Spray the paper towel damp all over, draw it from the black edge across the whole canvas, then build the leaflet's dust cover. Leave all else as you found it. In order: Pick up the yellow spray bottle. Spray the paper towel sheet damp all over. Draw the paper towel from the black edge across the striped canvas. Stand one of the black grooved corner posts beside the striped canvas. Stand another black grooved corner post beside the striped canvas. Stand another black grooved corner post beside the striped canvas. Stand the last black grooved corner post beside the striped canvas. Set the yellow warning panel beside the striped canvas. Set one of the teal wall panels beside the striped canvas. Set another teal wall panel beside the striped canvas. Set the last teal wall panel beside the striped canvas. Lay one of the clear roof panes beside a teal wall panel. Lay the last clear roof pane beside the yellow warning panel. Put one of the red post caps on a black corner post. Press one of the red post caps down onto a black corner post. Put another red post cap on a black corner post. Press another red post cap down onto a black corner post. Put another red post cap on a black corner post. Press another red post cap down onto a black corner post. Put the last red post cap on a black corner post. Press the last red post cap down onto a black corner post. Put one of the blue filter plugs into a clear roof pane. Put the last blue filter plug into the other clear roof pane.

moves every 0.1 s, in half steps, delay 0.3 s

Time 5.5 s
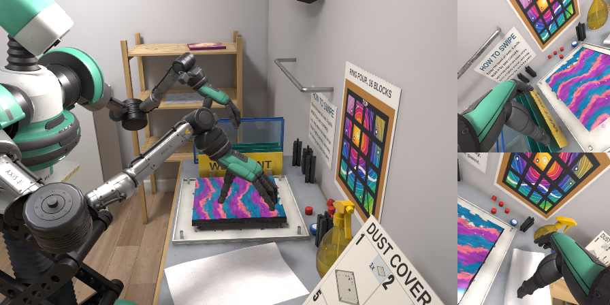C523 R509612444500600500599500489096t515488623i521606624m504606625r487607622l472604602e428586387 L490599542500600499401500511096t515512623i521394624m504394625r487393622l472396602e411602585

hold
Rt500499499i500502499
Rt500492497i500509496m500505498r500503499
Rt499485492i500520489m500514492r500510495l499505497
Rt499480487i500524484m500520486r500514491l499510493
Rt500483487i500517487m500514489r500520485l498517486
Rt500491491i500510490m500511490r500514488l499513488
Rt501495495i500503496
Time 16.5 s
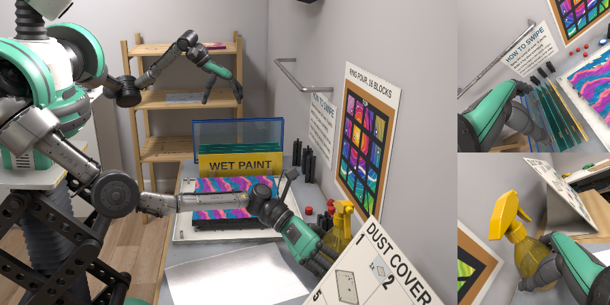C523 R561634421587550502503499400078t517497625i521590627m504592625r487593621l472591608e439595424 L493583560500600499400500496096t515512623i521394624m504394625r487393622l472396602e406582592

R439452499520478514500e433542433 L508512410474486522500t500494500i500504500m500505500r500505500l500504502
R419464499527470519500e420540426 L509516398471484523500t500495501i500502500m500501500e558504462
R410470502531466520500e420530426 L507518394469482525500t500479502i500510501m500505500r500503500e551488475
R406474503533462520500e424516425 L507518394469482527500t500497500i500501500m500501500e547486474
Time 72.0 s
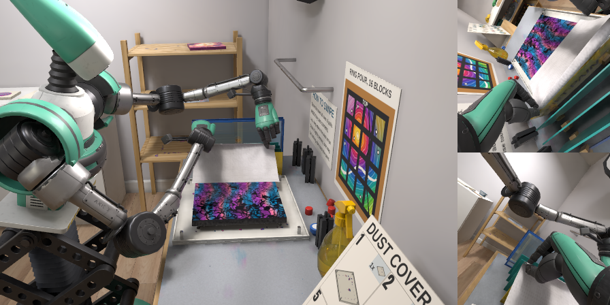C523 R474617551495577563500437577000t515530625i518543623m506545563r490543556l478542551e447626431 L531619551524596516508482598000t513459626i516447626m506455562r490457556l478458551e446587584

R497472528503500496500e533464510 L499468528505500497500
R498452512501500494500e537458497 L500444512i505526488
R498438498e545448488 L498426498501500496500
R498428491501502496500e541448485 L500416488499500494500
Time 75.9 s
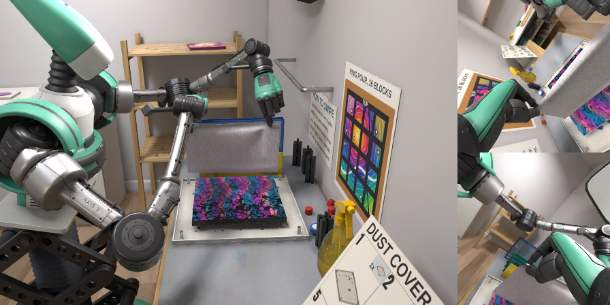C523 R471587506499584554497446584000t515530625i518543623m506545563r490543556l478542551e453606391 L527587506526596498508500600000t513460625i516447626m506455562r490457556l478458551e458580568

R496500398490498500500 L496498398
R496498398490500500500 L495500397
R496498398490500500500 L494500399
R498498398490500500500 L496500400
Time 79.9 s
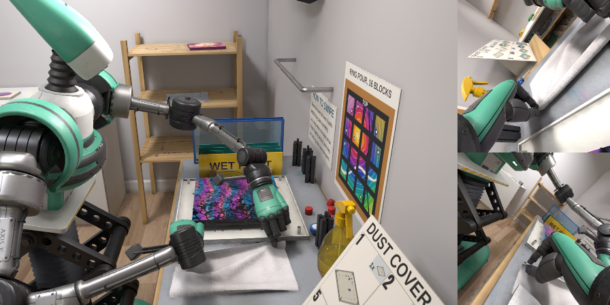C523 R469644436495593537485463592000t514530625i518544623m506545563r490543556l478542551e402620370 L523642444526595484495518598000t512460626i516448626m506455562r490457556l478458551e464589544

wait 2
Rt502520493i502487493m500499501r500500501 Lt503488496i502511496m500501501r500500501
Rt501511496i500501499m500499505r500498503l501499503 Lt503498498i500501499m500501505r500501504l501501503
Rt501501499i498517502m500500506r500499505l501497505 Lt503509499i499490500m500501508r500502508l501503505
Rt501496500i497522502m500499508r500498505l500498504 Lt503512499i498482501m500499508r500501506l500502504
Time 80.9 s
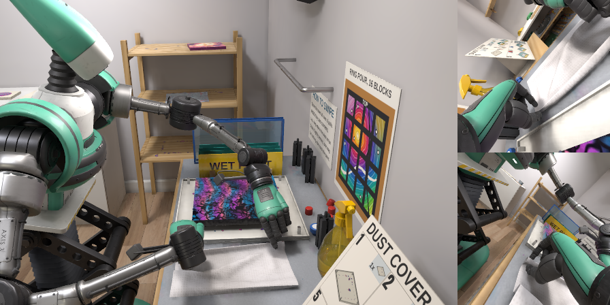C523 R469644437495593537485462592010t515528624i516564625m506544572r490541562l478539556e402620371 L523643445526595485495517598012t515471625i515434626m506455572r490459563l478461556e464589544

Rr500500502 Lr500500502l500500502
Rr500500502l500500502 Lr500501501
Rl500500502
Ll501500501
hold
R500484500 L500484500
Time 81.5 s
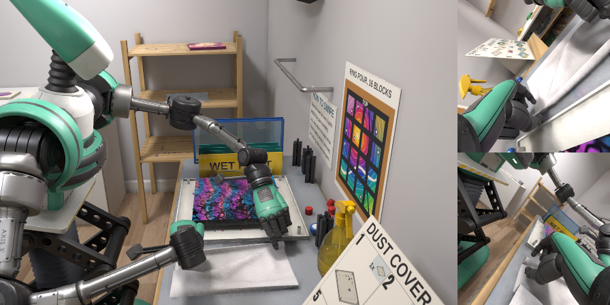C523 R469644437495593537485462592014t515526625i515567625m506543574r490541565l478539559e402620371 L523643444526595485495517598014t515473625i515433625m506457574r490460566l478461559e464589544

R500458500 L500456500
R501434492500504498500 L494430513500498500500
R507420475502514498500 L481420535499496504500
R513418452504526499500 L470422562499494508500e490454575
R519422428506540499500 L460432584496490509500e478458596
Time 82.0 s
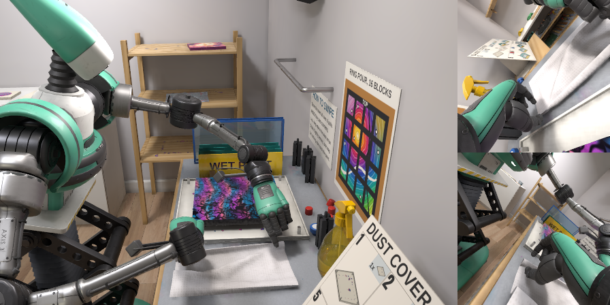C523 R470639437495593537485462592014t515526625i515567625m506543574r490541566l478539560e403619369 L523637445526595485495517598014t515473625i515433625m506457574r490460566l479461560e464585546

R522426415508548499500 L454440595496488511500e467466604
R525426411508550499500 L451442599497488514500e457472600
R527426411507550497500 L453440601497488514500e448474596
R527426411507550497500 L453440601497488514500e441476591
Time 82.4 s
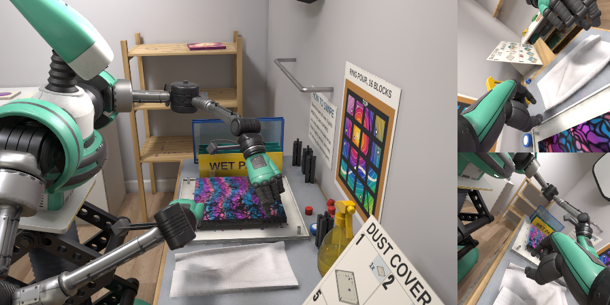C523 R473622426505591540505459591014t515526625i515567625m506543574r490541566l478539560e396616367 L517622459523596485488518598014t515473625i515433625m506457574r490460566l479461560e460576565

R524430413506548499500 L453440601497488514500e436480584
R523434417506546499500 L453440601497488514500e431482577
R521444431507540497500 L454442597497488514500e428484568
R516458448504530499500 L456446594498488512500e428486560
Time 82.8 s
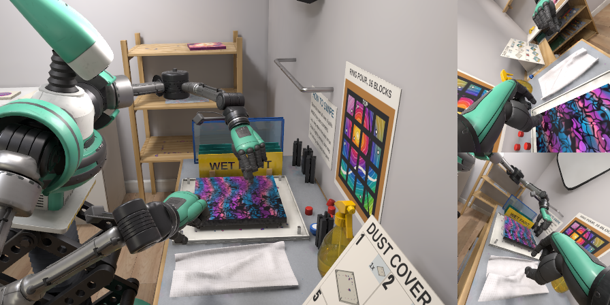C523 R479606407522589541536454581014t515526625i515567625m506543574r490541566l478539560e391616368 L507610480516598485478518596014t515473625i515433625m506457574r490460566l479461560e448571584

R510474467502518498500 L463454581498490510500e436490547
R505488485 L472464562498494510500e454494530
R501496496500504500500 L483476538499496508500e473494515
L493490517
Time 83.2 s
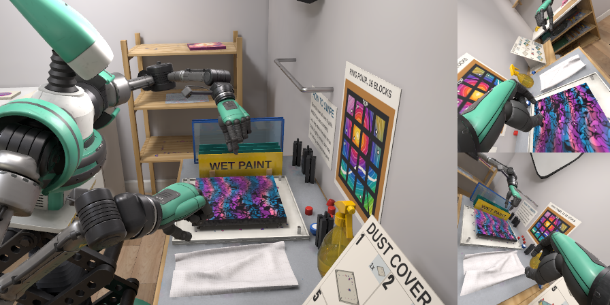C523 R483595394533587538554450567014t515526625i515567625m506543574r490541566l478539560e391616367 L498599500510598485468518593014t515473625i515433625m506457574r490460566l479461560e433569597

R500502500500500500500
hold
hold
B501503500
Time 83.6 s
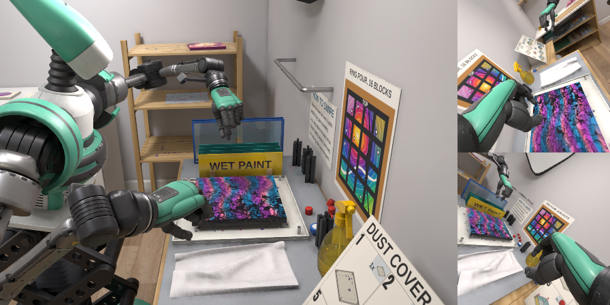C523 R483594393534586537556450566014t515526625i515567625m506543574r490541566l478539560e390615367 L494595507507598484465517592014t515473625i515433625m506457574r490460566l479461560e429568599

B502511500
B504524499
B506537498
B508547498
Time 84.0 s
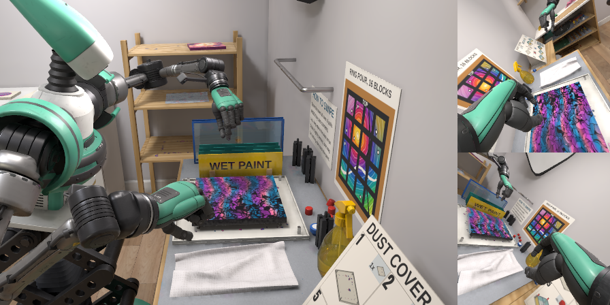C523 R484594393534586538556449566014t515526625i515567625m506543574r490541566l478539560e391615369 L495595507507599484465517592014t515473625i515433625m506457574r490460566l479461560e430568601

B509555499
B510561498
B511564498
B511565498
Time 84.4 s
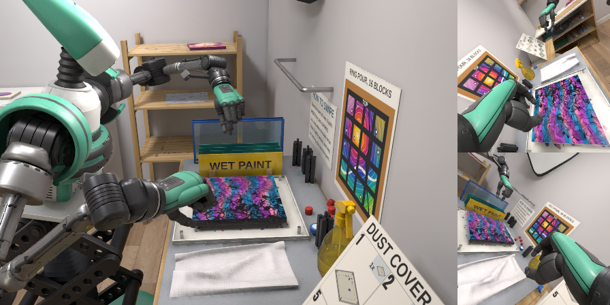C523 R485594410534586537556449566014t515526625i515567625m506543574r490541566l478539560e393615387 L497595523507599484466517592014t515473625i515433625m506457574r490460566l479461560e433568619

B511562498
B510557498
B509550498
B507541498
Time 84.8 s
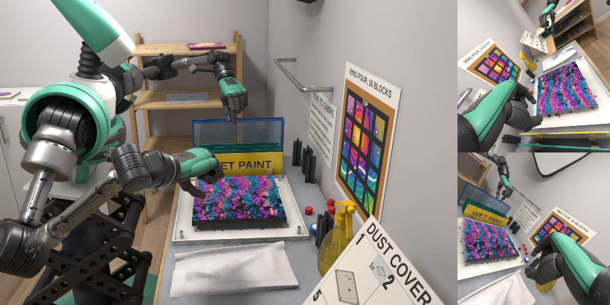C523 R488594433534586537556450566014t515526625i515567625m506543574r490541566l478539560e395615408 L500595547507599484466517592014t515473625i515433625m506457574r490460566l479461560e436568639

B505529499
B502516500
hold
hold
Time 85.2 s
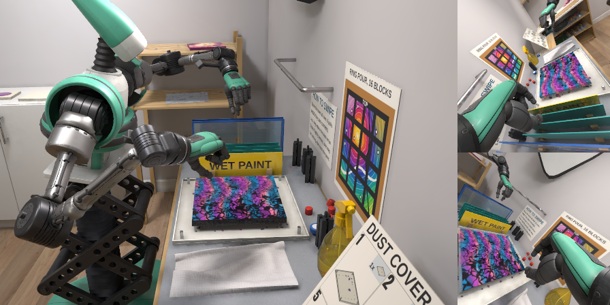C523 R491594456534587536557450565014t515526625i515567625m506543574r490541566l478539560e397615432 L503595570506598484467518593014t515473625i515433625m506457574r490460566l479461560e440568664

hold
hold
hold
hold
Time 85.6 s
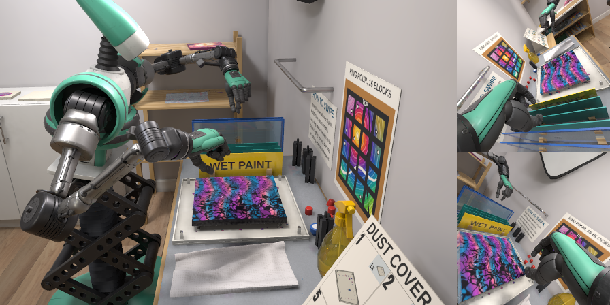C523 R491594458534586537557450565014t515526625i515567625m506543574r490541566l478539560e397615433 L503595571506599484467517593014t515473625i515433625m506457574r490460566l479461560e440568665

hold
L498498498
hold
hold
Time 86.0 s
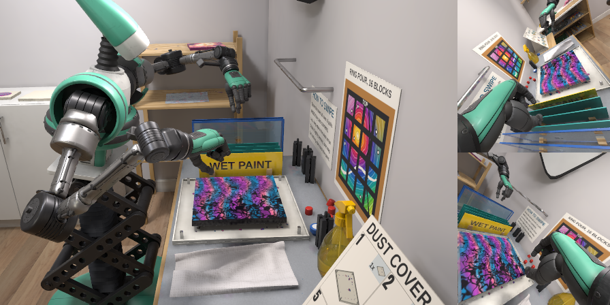C523 R491594458534586537557450565014t515526625i515567625m506543574r490541566l478539560e397615434 L503595572506598484467517593014t515473625i515433625m506457574r490460566l479461560e440568665

hold
Rt500497500i500505501m500500503
Rt499486502i500516502m499501518
Rt500472501i502527501m498519540
Rt500467499i506529499m498550546
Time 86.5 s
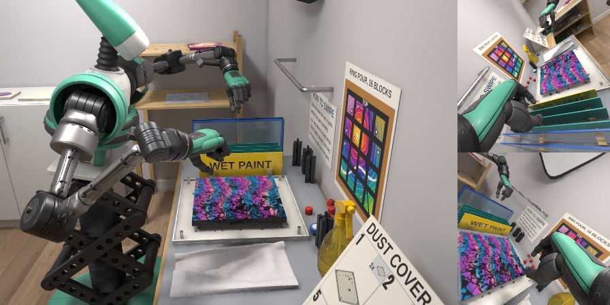C523 R491594458534586537557450565014t515526625i515567625m506543574r490541566l478539560e397615434 L503595572506599484467517593014t515473625i515433625m506457574r490460566l479461560e440568665

Rt501475496i505521497m499560530
Rt500487497i507512497m502541509
Rm502520500
hold
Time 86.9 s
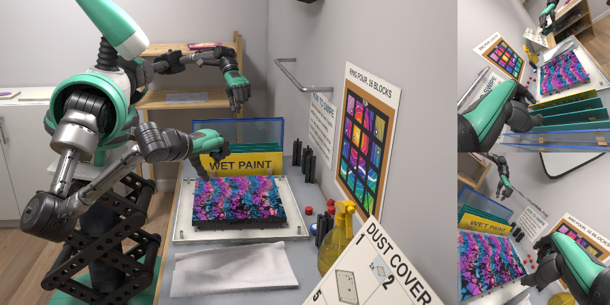C523 R491594458534586537557450565062t515501626i517594627m504562615r490541566l478539560e397615433 L503595572506599484467517593014t515473625i515433625m506457574r490460566l479461560e440568665

hold
R516504525494496497500t500502501i500501500m500497500 L487496524500508500500
R535512553489492494500t500508501i500495500m500491500 L474492552498516500500
R551516578485488491500t500512501i500491500m500488500 L461490580498522500500
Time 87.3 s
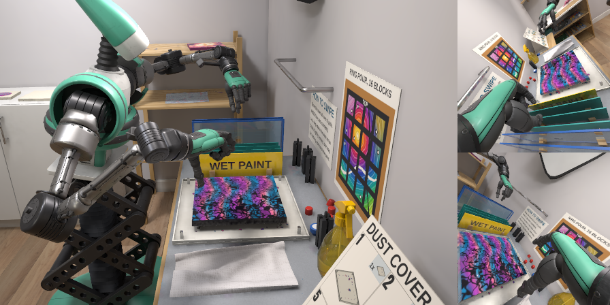C523 R491594458534586537557450565096t515488623i524601626m506606625r490541566l478539560e397615433 L503595572506599484467517593014t515473625i515433625m506457574r490460566l479461560e440568665

R558518592484486489500t500513501i500490500m501488500 L454488595498528500500
R563520597482486489500i500491499m501488500 L451486603498530500500
R563522597482486487500i500490500m500488500e559438468 L451488599498530502500
R559520590482486487500t500503498i500490500m500488500 L457488588498526502500
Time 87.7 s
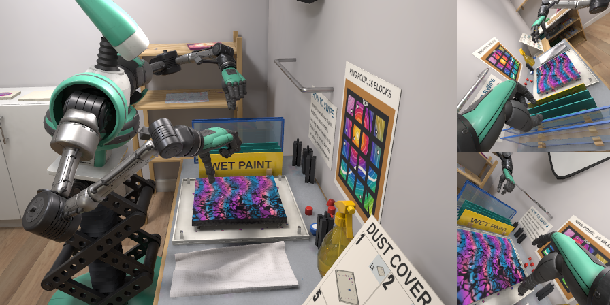C523 R497597467535588533551452571088t515494624i524596626m506598625r490541566l478539560e401613431 L499594581505598483476518595014t515473625i515433625m506457574r490460566l479461560e433569669

R552518581484486489500t500508499i500495500m500495500 L464490573500522502500
R549516574486488489500t500510500i500496500m500495500e571470499 L471492560500518502500
R552518573488490490500t500502500e582524529 L480496543500514502500
R553518579488488490500t501517499i499489499m500488498r500500499l501500498e591550549 L486496530500510500500
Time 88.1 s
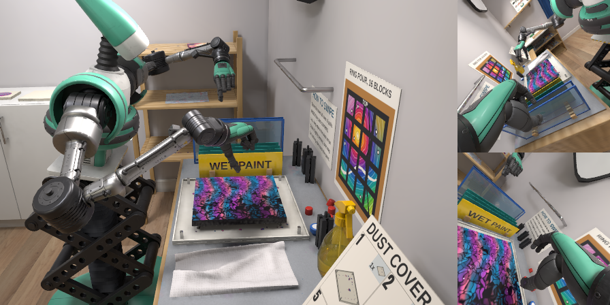C523 R511602489539589524539460583061t515505625i524582626m506581625r490541566l478539560e416597424 L488591603501598480497520598014t515473625i515433625m506457574r490460566l479461560e418570674

R559518588484486489500t500503500i500497500m500499500r500500501l501500500 L490496519500506500500
R561520597482486487500i500499500m500501500 L494498511
R563520601482484487500t500497500i501503500m500505501r500500501l500500501 L497500508500502502500
R563522601482484487500t500499500
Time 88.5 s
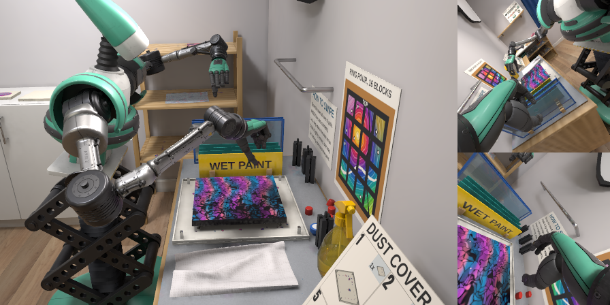C523 R522606503543588518529467590041t515518624i523575625m506573625r490541565l479539559e435603432 L484590611499598479506521598014t515473625i515433625m506457574r490460566l479461560e415570674

R565522601480484486500
R565522601480484486500
R563520599482484487500
R563520599482486487500
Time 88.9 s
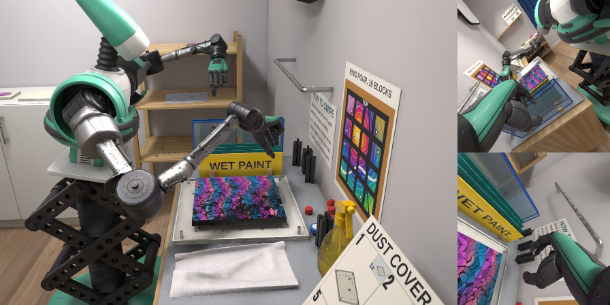C523 R534610521548587512518476596046t515516624i524577625m506577625r490541566l479539560e450607444 L484590613499598479507521598014t515473625i515433625m506457574r490460566l479461560e414570674

R560520594482486489500
R555520587484486489500
R541514566488490490500
R527508544491494492500
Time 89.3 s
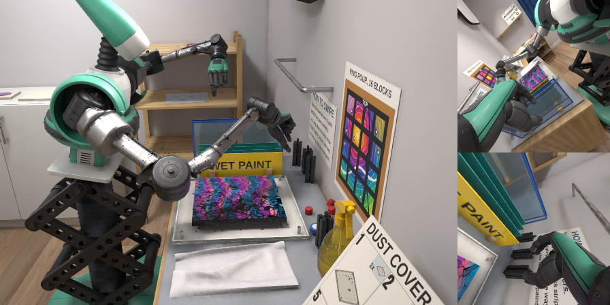C523 R550615543555583505504491599046t515516624i524577625m506577626r490541566l479539560e467604468 L484590612498598479507521598014t515473625i515433625m506457574r490460566l479461560e415570674

R516504525495496495500
R508502514
R503500507
R502498502
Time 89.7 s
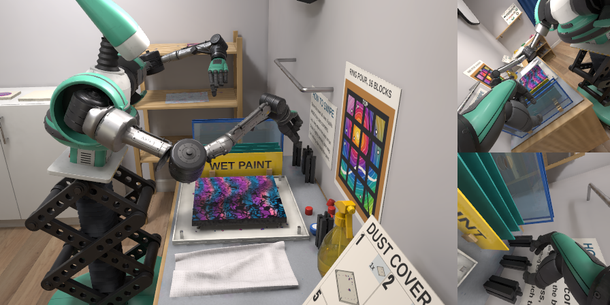C523 R558618555559581502498499600046t515516624i524577625m506577626r490541566l479539560e472601478 L484590613498598479507521598014t515473625i515433625m506457574r490460566l479461560e415570674

R502498502
hold
hold
hold
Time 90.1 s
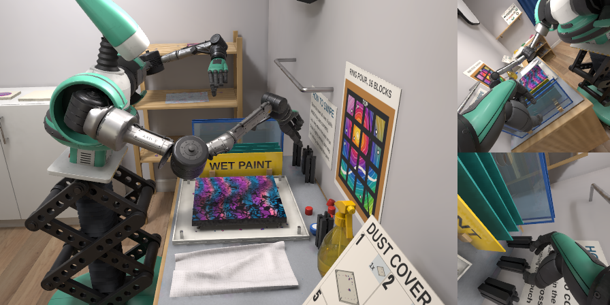C523 R559619557559580502497500600046t515516624i524577625m506577626r490541566l479539560e472600480 L484590612498598479507521598014t515473625i515433625m506457574r490460566l479461560e415570674

hold
R512516500
R524532500500502500500
R530540502
R528538501 L500498500
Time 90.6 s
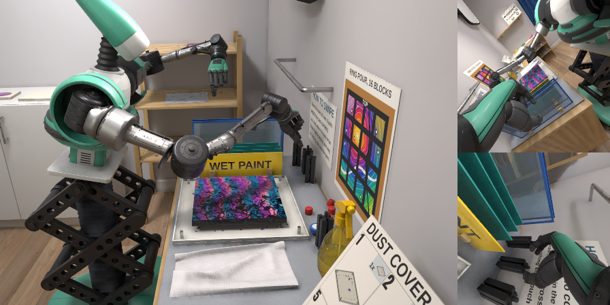C523 R560619557560580502497500600046t515516624i524577625m506577626r490541566l479539560e473600481 L484590612498598479507521598014t515473625i515433625m506457574r490460566l479461560e415570674

R522532502
R518524501
R510512500
hold
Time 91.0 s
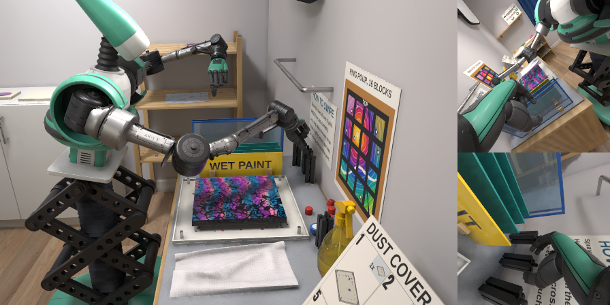C523 R566628557559580501498500600046t515516624i524577625m506577626r490541566l479539560e473601486 L484590613498598479507521598014t515473625i515433625m506457574r490460566l479461560e415570674

hold
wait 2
Rt500503500i500497500m500497500
Rt500506500i500495500m500495500
Rm500495500
